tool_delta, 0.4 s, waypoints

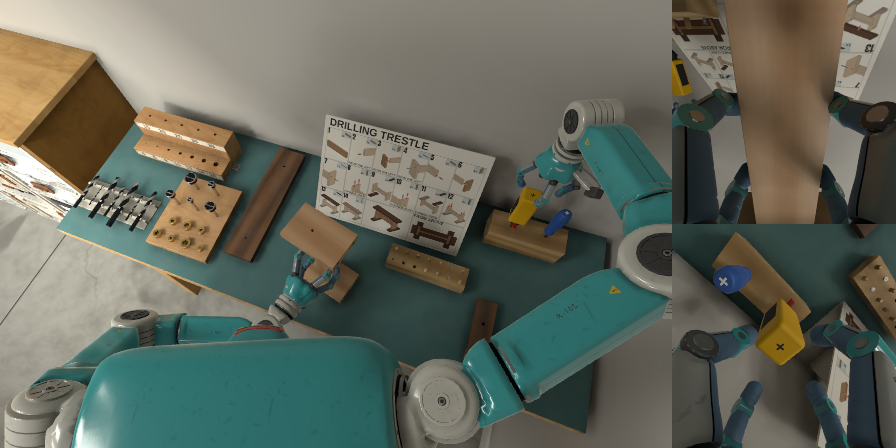R 396 755 441, 0 100 -1, -93 0 36, 60, tips 0 -37 123, 37 0 123, 0 36 123, -36 0 123. L -87 885 337, 59 0 81, -58 71 41, 79, tips 0 47 123, 45 0 122, 0 -45 122, -48 0 122. Base. Camera 1025, -6 90 44, 100 7 0

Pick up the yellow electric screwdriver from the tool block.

R496494505500499503501t500500500i500500500m500500500r500500500 L500499500500500500485t500460487i440492461m507560462r553495474 B500500500
